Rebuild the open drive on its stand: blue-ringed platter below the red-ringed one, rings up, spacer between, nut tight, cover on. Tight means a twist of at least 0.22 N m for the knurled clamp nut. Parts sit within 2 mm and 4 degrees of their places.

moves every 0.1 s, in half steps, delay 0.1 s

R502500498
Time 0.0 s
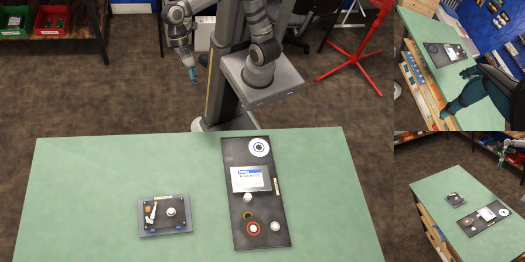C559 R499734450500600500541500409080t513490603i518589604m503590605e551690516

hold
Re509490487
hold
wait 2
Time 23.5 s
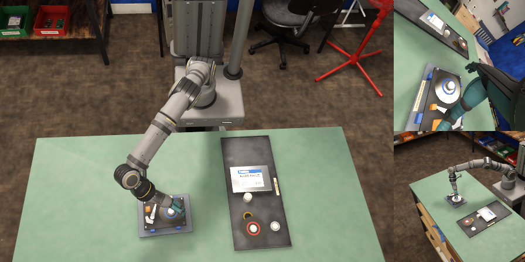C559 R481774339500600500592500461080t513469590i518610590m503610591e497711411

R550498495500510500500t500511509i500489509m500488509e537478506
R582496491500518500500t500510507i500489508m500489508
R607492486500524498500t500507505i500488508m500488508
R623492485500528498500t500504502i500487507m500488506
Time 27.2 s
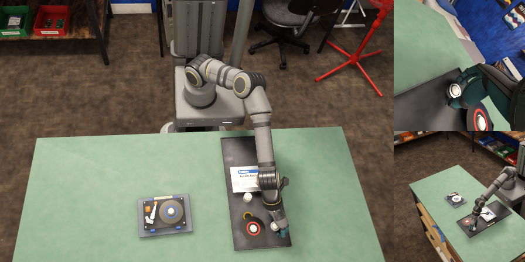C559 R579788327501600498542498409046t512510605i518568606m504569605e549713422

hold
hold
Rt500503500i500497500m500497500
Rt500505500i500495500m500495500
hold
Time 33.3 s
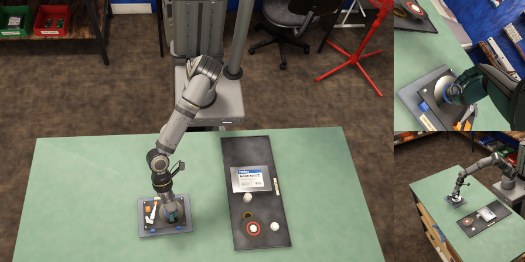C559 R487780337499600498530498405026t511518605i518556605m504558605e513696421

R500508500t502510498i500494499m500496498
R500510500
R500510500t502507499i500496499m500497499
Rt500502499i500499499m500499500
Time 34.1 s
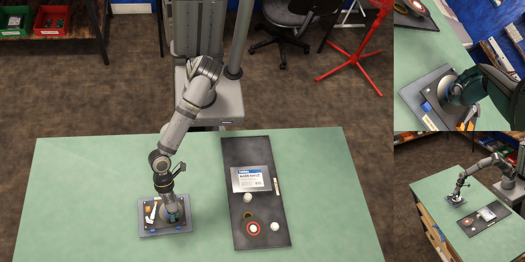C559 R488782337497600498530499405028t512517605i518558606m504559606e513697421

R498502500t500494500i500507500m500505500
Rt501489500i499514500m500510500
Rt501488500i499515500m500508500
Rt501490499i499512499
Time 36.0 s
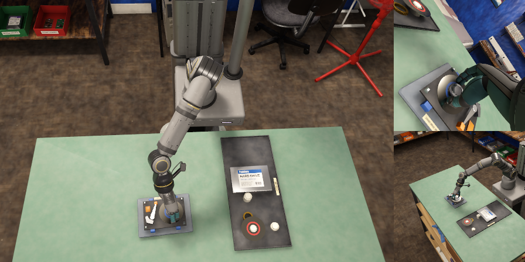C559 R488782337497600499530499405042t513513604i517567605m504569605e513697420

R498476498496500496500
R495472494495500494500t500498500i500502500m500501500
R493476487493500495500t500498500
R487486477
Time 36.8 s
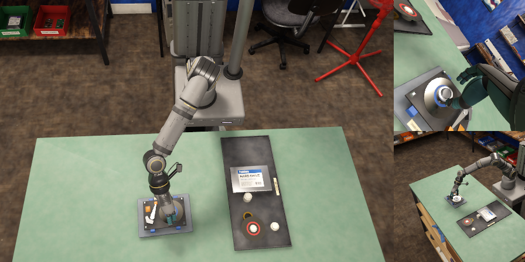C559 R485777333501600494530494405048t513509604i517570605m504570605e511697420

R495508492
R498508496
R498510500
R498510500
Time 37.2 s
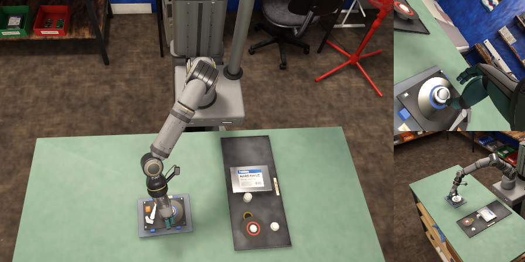C559 R484778331503600493530492405048t513509604i517570605m504570605e510699418

R498510500
R496508500
hold
hold
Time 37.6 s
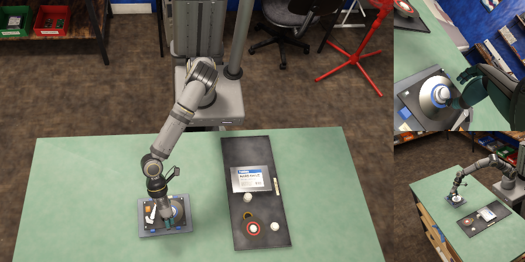C559 R484780331503600493530492405048t513509604i517570605m504570605e509700417

hold
hold
R502484500
R508468499
R530464497500504500500
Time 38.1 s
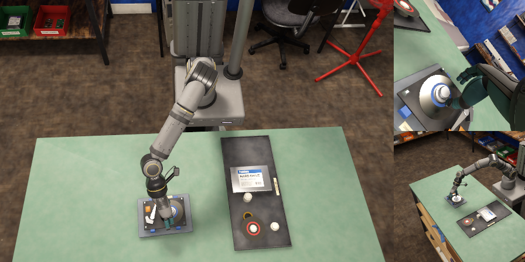C559 R484780331503600493530492405048t513509604i517570605m504570605e509700418

R556472494500510500500t500497500i500502500m500503500
R589480490500516500500t500492500i500508500m500508500
R612486490500520500500t500486500i500513500m500514500
R625488488500522500500t500483499i500514500m500517500e568486529
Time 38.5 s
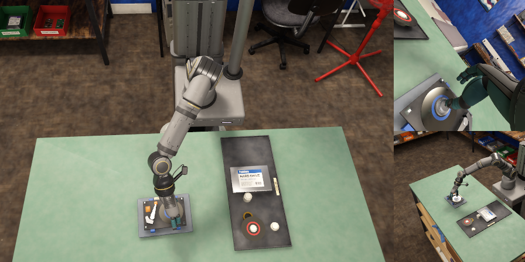C559 R492775330502600493525492404053t513506604i517572606m504572605e514696421

R629490488500522500500t500482496i500517496m500518497e573494526
R631494488500522500500t500487495i500513495m500514496e581504523
R631496488500522500500e587512521
R633500488500522500500e594524518
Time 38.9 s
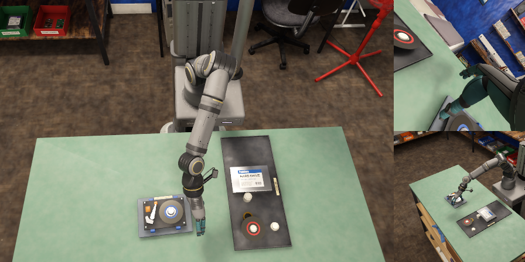C559 R513773328501600493513493401080t513486602i517591603m504593603e525695426

R633502488500522500500t502498499e603538519
R631504488498522500500t501498500e609554518
R631506488498522500500t501499500
R623508489498522500500t501500500
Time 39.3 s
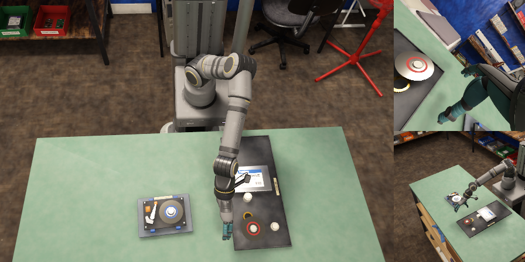C559 R535774326500600493500493400080t514483600i518595601m504596602e542700428

R612510490500520500500t499501500
R586516493500516500500
R560522496500514498500
R532524497
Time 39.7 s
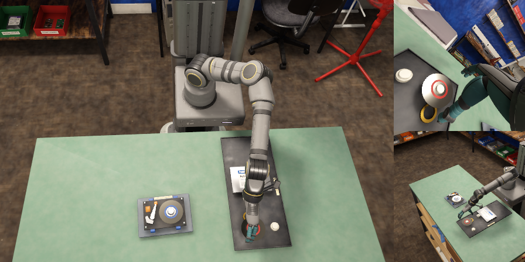C559 R555775325499600493488493401080t514483600i518595601m504596602e556712431

R514520498500506498500
R504514500
hold
hold
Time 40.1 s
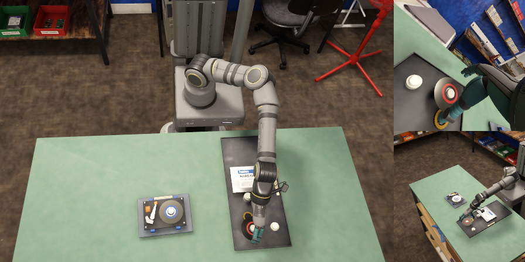C559 R559779324499600493484492402080t513483600i518595601m504596602e559717431

hold
hold
hold
R498510498
R498520498
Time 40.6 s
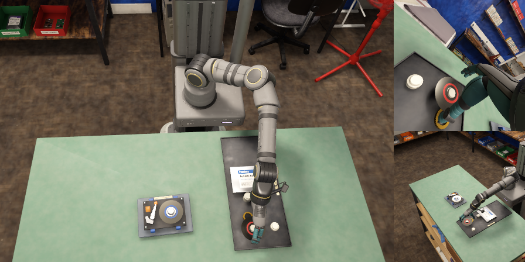C559 R559779324499600493484492402080t513483600i518595601m504596602e559717431

R498528498500502502500
R498526500
R498522500
R498518500
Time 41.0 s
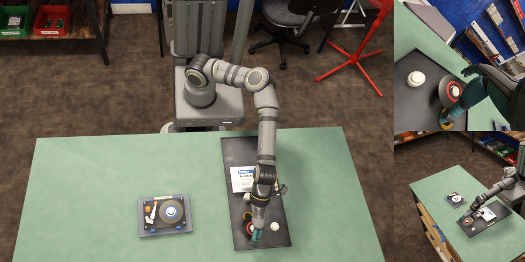C559 R559784324498600493483492402080t513483600i518595601m504596602e560719430

R498516500
R498512500
hold
R498502498
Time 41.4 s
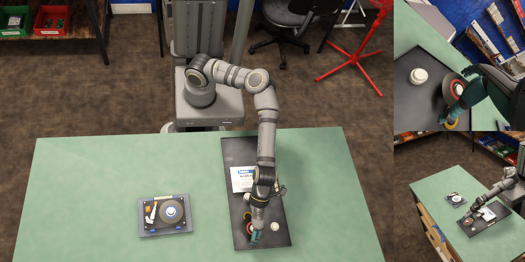C559 R559786324498600493483492402080t513483600i518595601m504596602e560720430

hold
Rt500504502i500495503m500495503
hold
Rt500505503i500494503m500495503
Rt500504501m500498500
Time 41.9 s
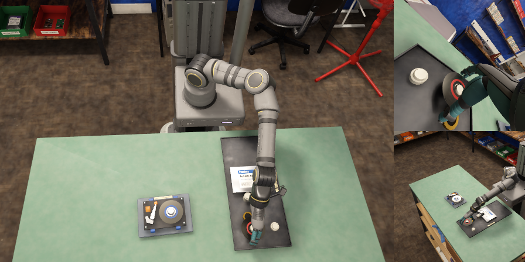C559 R559787324498600493483492402080t513486601i517593603m504593604e560720429

Rt500514503i500490503m500495500
Rt500503501i500499500m500498500
Rt500509502i500495501m500496501
Rt500496499i500503499m500501501
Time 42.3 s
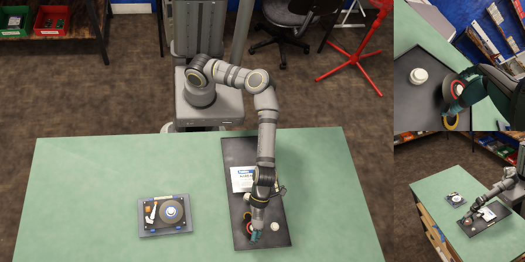C559 R559786324498600493483492402080t513494604i518586605m504589604e560720429

R498500500t500495499i500503500
Rt500493498i500504499
Rt500497499i500501500
hold
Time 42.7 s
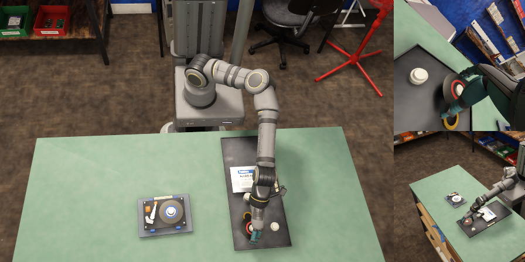C559 R559787324498600493483492402080t513489603i518590604m504590605e560720429

Rt500509502i500497501m500497500
Rt500511502i500495501m500495500
Rt500511502
Rt500502500i500499500m500495500
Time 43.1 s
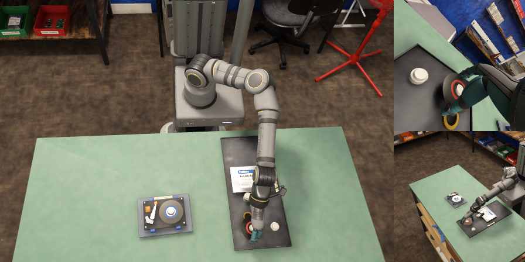C559 R559787324498600493483492402079t513495604i518587605m504587605e560720429

Rt500504501i500497501m500499500
hold
hold
hold
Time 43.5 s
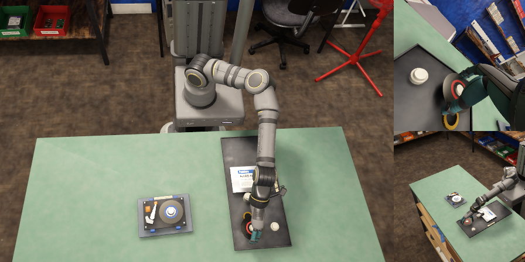C559 R559787324498600493483492402079t513495604i518587605m504587605e560720429

R498496500
R498492500
R498488500
R498486500
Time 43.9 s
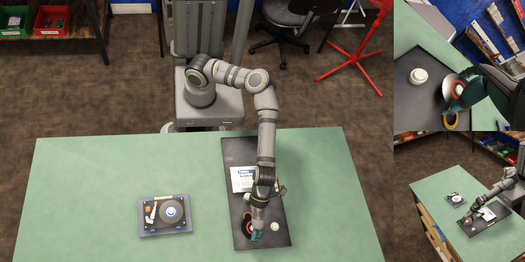C559 R559786324498600493483492402079t513495604i518587605m504587605e560720430

R498480500
R498472500
R498464500
R496460500
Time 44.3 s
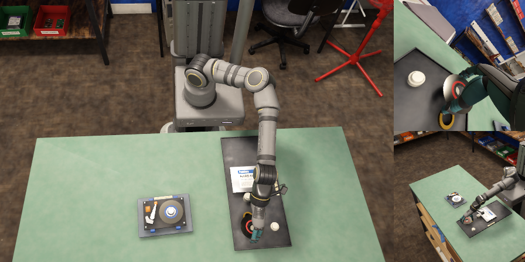C559 R559782324498600493483492402078t513496604i518586605m504587605e560719430

R490458501
R478458502e493480509
R456466507e489474509
R431474512
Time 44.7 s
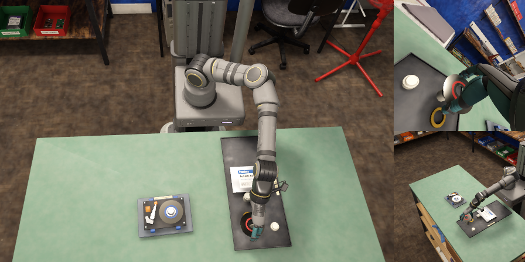C559 R557776325498600492483492402078t513496604i518586605m504587605e559716431

R403482517500502500500
R383486519
R372490522500502500500
R368492524500502500500
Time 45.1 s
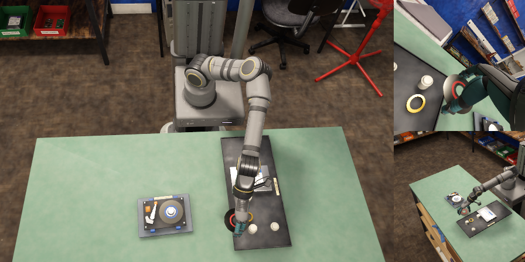C559 R541773327498600492482492402078t513496604i518586605m504587605e554708432

R366494525500504500500
R366498525e431454493
R366502523
R368504522500502500500
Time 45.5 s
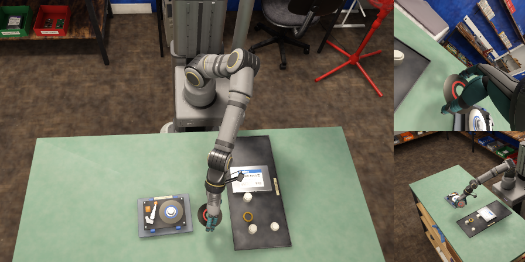C559 R519772331499600492481492402078t513496604i518586605m504587605e542698431

R370506522500504500500
R376508522
R393514520
R413520515500502500500
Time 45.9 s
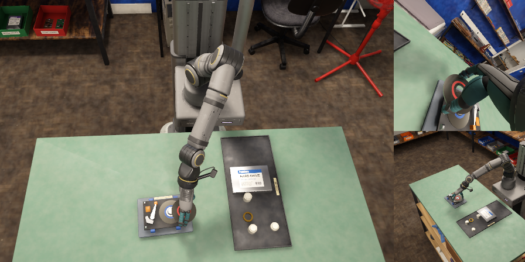C559 R498773335498600492479492403078t513496604i518586605m504587605e529693429

R441526510
R464530506
R482528502
R492524501
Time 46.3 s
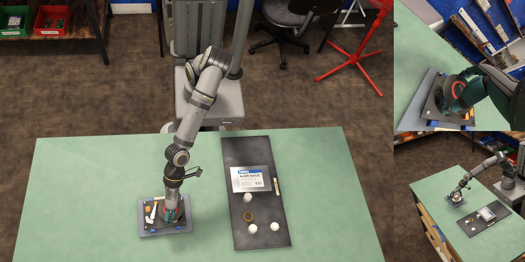C559 R488778337498600492479492403078t513496604i518586605m504587605e520692427

R496516500e501506492
R498508500500502500500e506504495
hold
hold
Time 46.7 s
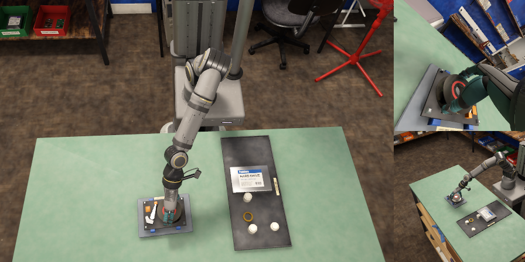C559 R487780337498600492478492403078t513496604i518586605m504587605e520693426

hold
R500502500499500494500
R502502500501500488500
R504502500500500486500
R506502499500498486500
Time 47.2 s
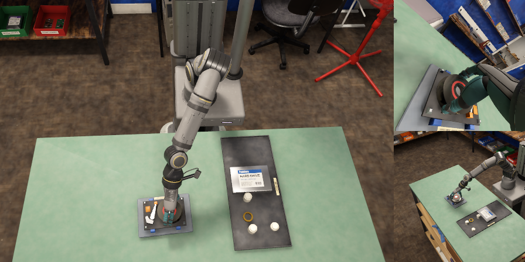C559 R487781337501600492477493403078t513496604i518586605m504587605e519693426

R504504500
R500506500499500494500
R500508500
R500508500
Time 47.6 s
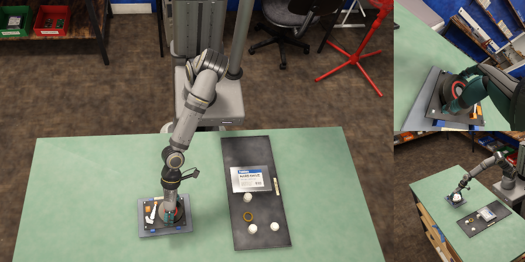C559 R489781337507599492478494403078t513496604i518586605m504587605e517693425

R500508498502500500500
R498508498506500499500
R498506498508500499500
R498506500508500497500t499502500i500499500
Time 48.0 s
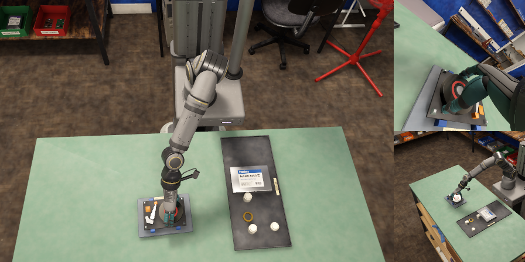C559 R489783337508599493477495403078t513496604i518586605m504587605e517694424

R498504500506500497500t500501500m500499500
Rt500499500i500501500m500501500
Ri500501500m500502500
Rt500498500i500502500m500503500
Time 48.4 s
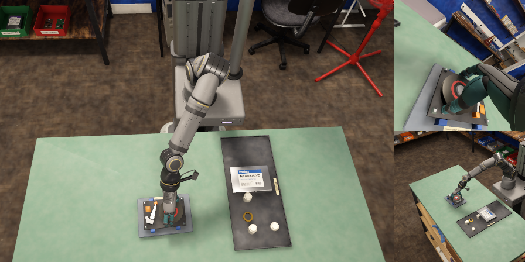C559 R489783337509600497477499403079t513495604i518587605m504587605e518695423

Rt500498500i500502500m500504500
Rt500494499i500505498m500507498
Rt500492497i500506497m500510496
R500500498i500505498
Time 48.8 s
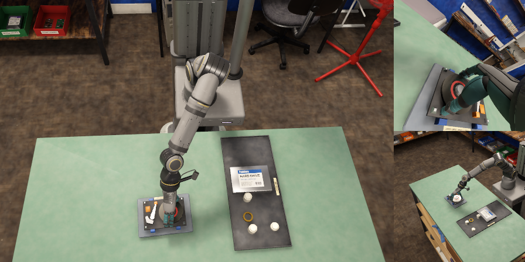C559 R488784337509600497477499403080t513492604i518589604m504591605e518695423

Rm500502499
Rm500497501
Ri500501499
hold
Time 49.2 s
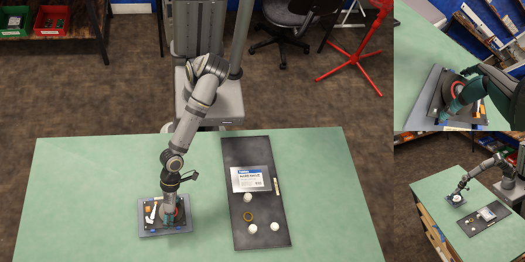C559 R489784337509600497477499403080t513485601i518593603m504597602e518695423

hold
hold
hold
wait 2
R500482500501500506500
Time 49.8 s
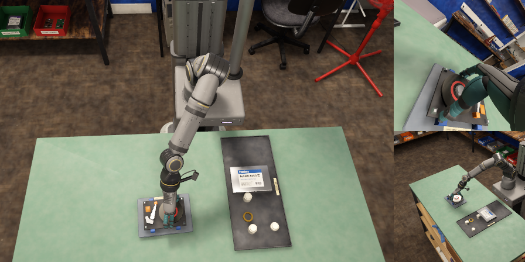C559 R489784337509600497477499403080t513485601i518590604m504594603e518695423

R502464500503500510500
R502454500503500512500
R502456500505500511500
R500466498503500510500
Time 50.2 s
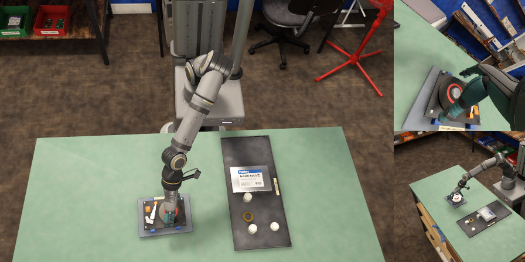C559 R489778337504600499478499403080t513485601i518590604m504594603e521694424

R500474498503500508500
hold
R498492500
hold
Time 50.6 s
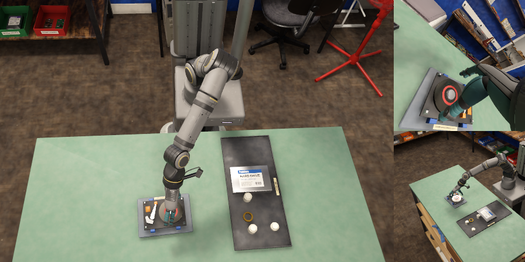C559 R489774337500600500478500403080t513485601i518590604m504594603e524694426

hold
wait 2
Ri499503498m500494501
Rt500502501i498501499m500472498
Rt499503502i496500500m500451482
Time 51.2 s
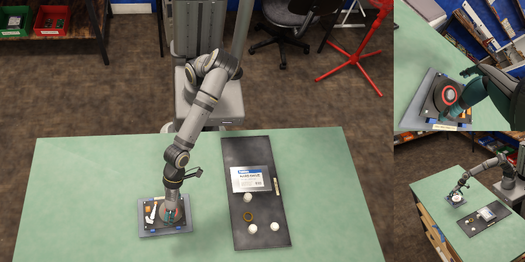C559 R489774337500600500478500403080t513485601i517590604m504591603e524694426

Rt500504502i496500500m501450463
Rm502469465
Rt500502501
hold
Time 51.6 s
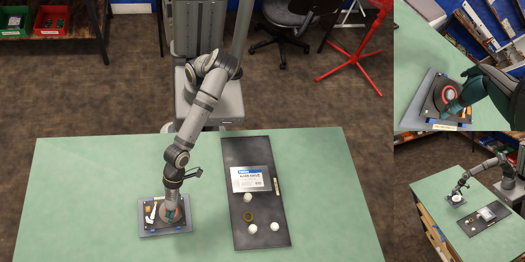C559 R489774337500600500478500403062t513489603i513589604m505538569e524694426

Rm500499495
R504500500t500503501i500497501
R522498500500502500500t500508501i500492501
R546498499500504500500t500511498i500488495
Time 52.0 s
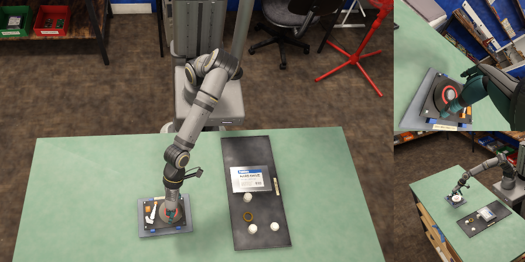C559 R489774337500600500478500403059t513490604i513587605m505537563e525694426

R578496498500508500500t500512493i500488491
R602496497500510500500t500511488i500492489
R620494497500510500500t500510488i500493489e587522525
R626494496500512500500t500505498i500498499e594532528
